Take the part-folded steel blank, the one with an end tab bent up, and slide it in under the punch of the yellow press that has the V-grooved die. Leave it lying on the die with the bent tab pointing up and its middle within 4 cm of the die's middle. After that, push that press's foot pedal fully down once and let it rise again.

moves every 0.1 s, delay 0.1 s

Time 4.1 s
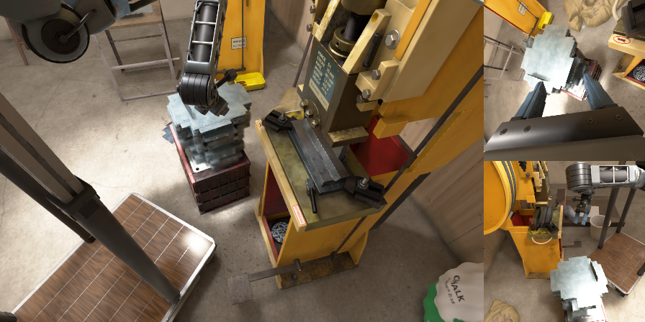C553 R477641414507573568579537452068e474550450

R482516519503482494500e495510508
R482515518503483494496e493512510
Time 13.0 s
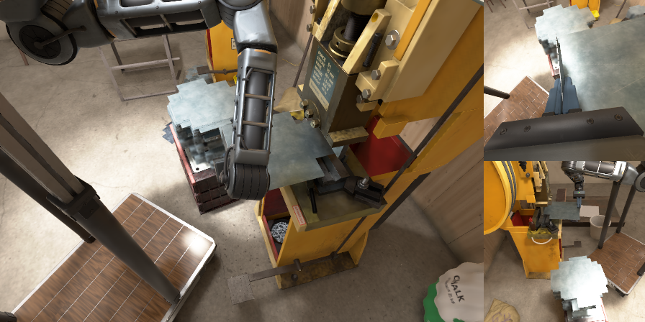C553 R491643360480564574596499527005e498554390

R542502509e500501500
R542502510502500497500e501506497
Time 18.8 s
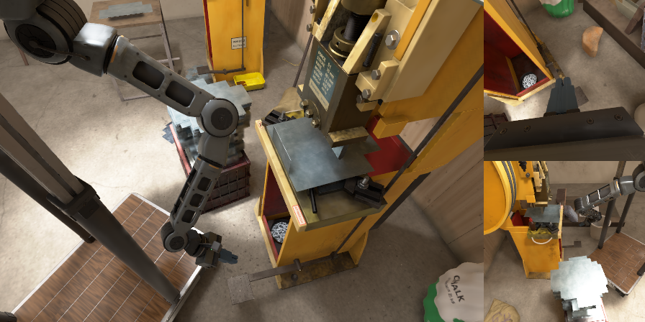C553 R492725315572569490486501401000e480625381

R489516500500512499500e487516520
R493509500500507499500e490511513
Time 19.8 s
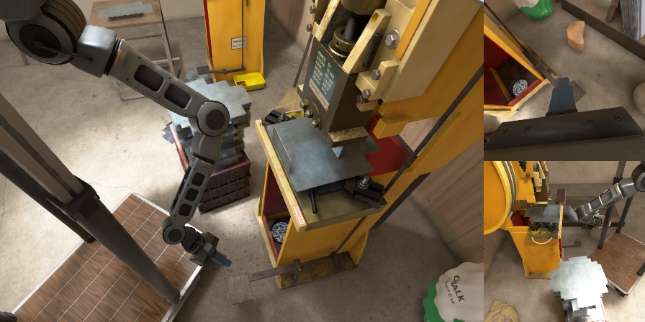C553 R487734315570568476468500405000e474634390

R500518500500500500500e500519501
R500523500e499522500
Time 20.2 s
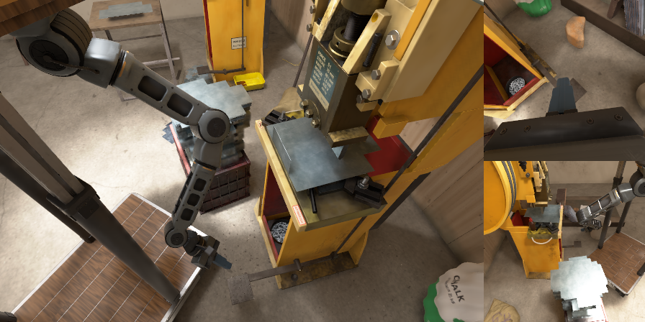C553 R487742315570568476468500405000e474642390

R499521499e500522500
R500520500e500521500
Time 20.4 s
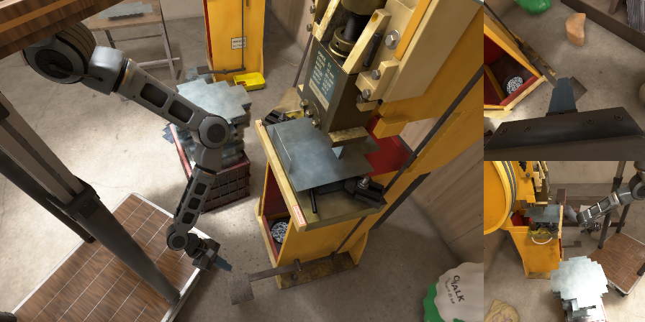C553 R487748315570568476468500405000e473647389

R499519500e500520501
R499519500e500520501
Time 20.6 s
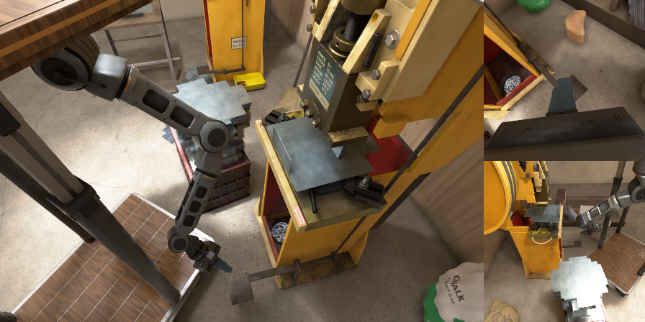C553 R487753315570568476468500405000e473652389

R500518499e501520501
R500519499e501520500
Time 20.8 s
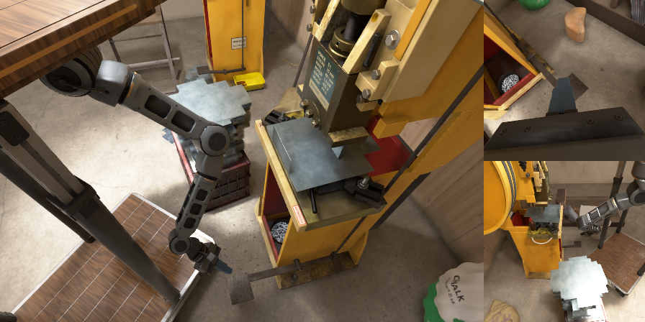C553 R487757315570568476468500405000e473656389

R500519500e500521500
R499520500e500521500
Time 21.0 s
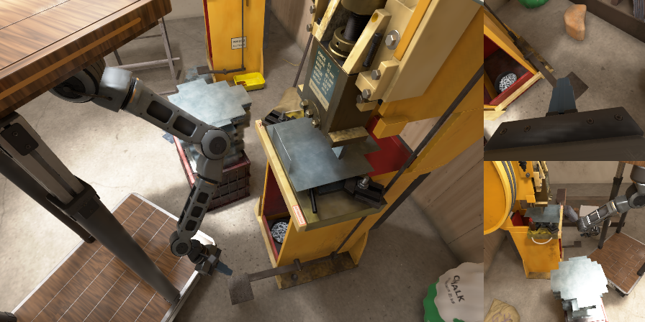C553 R487761315570568476468500405000e473661389

R499520500e500521500
R499519500e500520500
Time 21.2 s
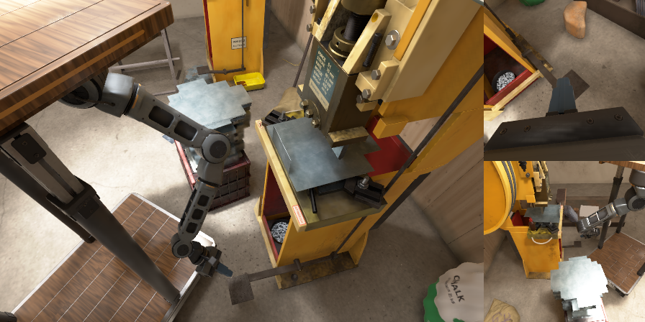C553 R487766315570568476468500405000e473665389

R500518500e500519501
R500518500e500520501
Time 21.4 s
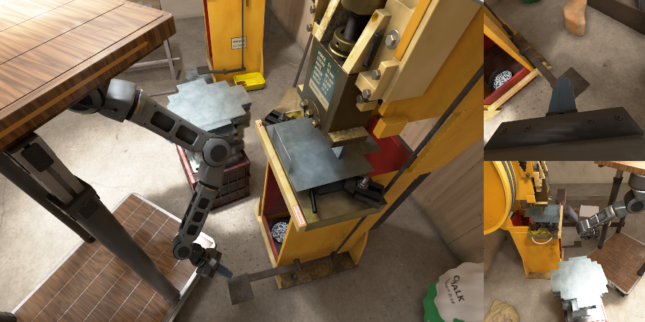C553 R487771315570568476468500405000e473670389

R500519499e500520500
R500518499e500520500
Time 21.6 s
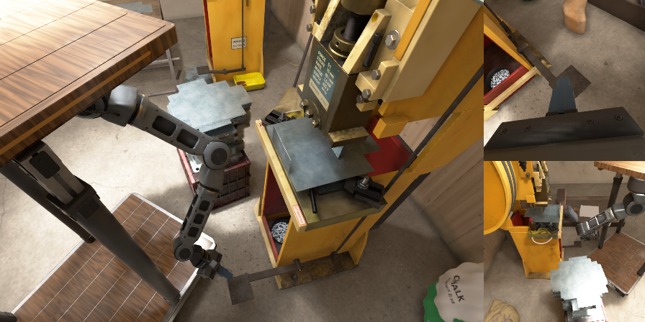C553 R487775315570568476468500405000e473674389

R499518500e501519500
R499516500e502518501
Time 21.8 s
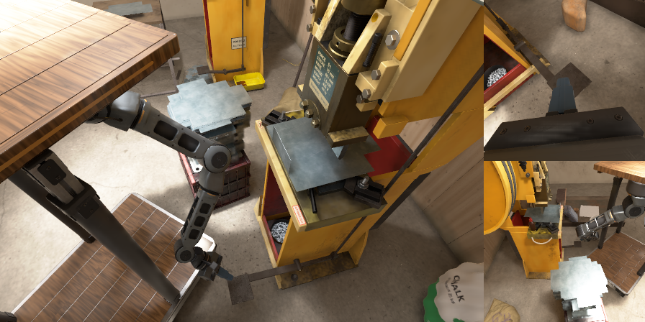C553 R487779315570568476468500405000e473678389

R500511500e503515502
R501505500e502508502
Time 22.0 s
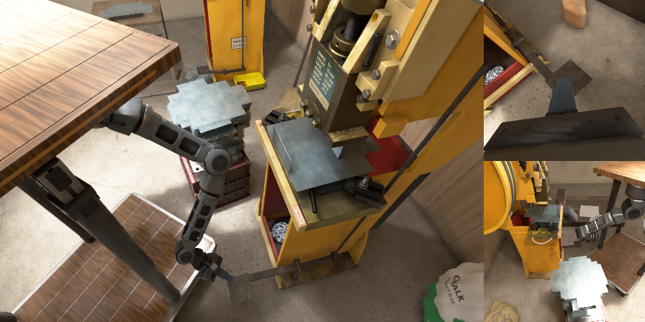C553 R487783315570568476468500405000e473683389

hold
hold
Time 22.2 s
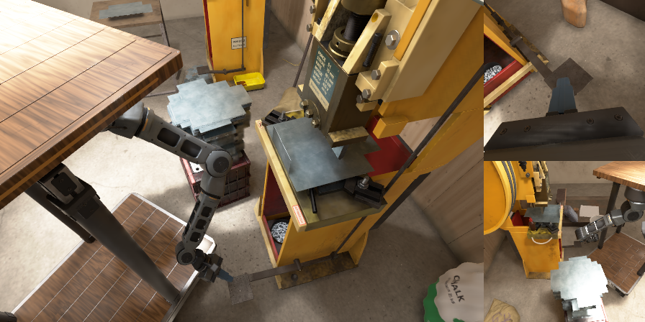C553 R487785315570568476468500405000e474685390

R499499500
hold
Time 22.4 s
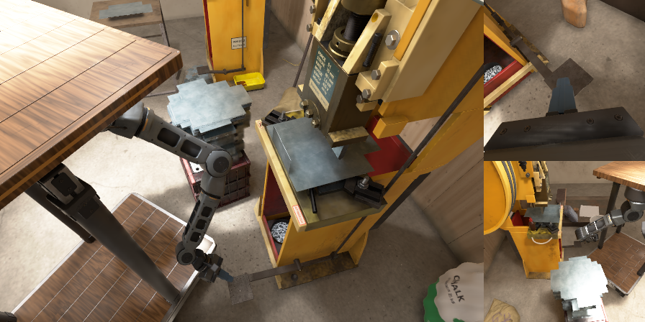C553 R487785315570568476468500405000e474685390

hold
R508507496
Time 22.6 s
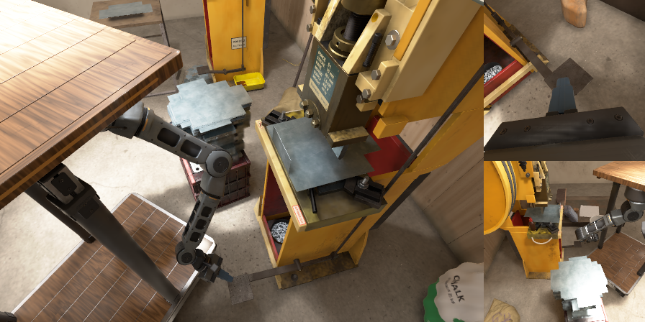C553 R487785315570568476468500405000e474685390

R516517493e490512498
R522525491e482520499
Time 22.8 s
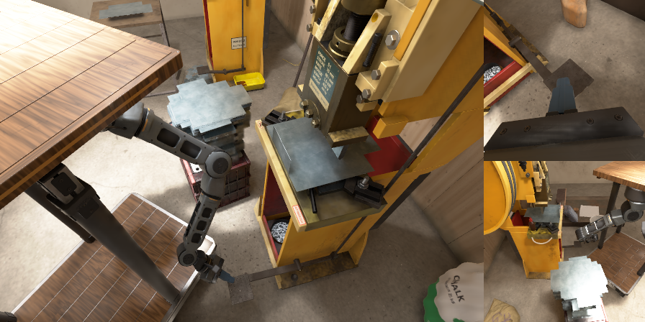C553 R489787314570568476468500405000e474685389

R523528490499500499500e476524499
R518528492e477521493
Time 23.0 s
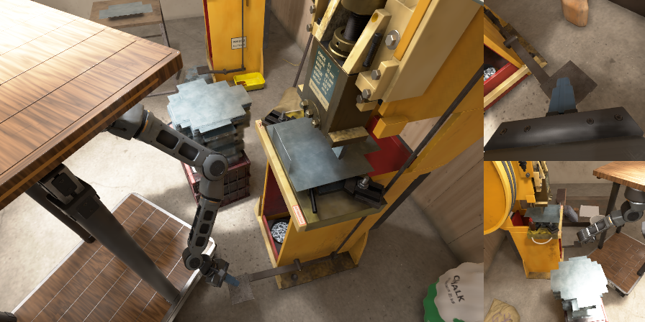C553 R494793312570568477468500405000e470689389

R509528496
R503525499
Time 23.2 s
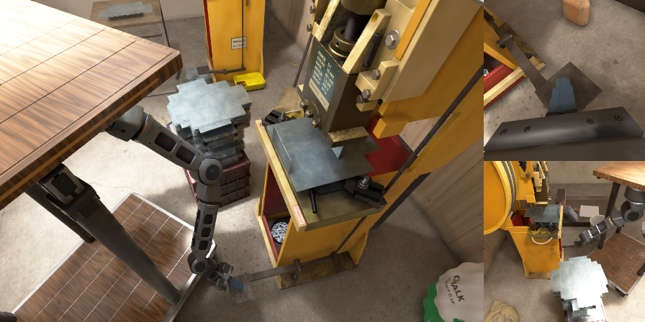C553 R498799311570567476468500405000e465694387

R500523500
R500525500
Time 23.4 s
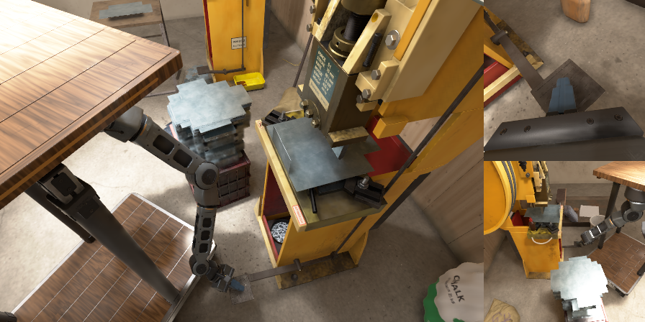C553 R498804311571567476468500405000e461697384

R501527500
R502525500
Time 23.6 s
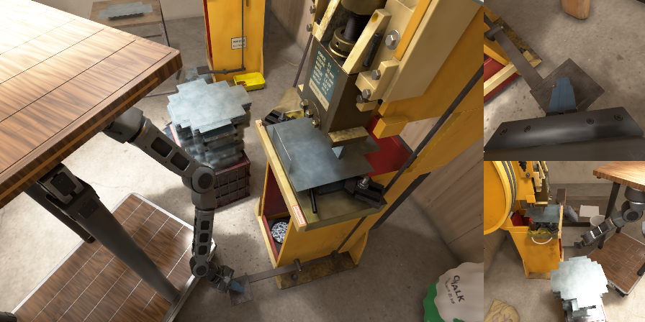C553 R498809311571566476468500405000e458699382

R502524500
R502519500
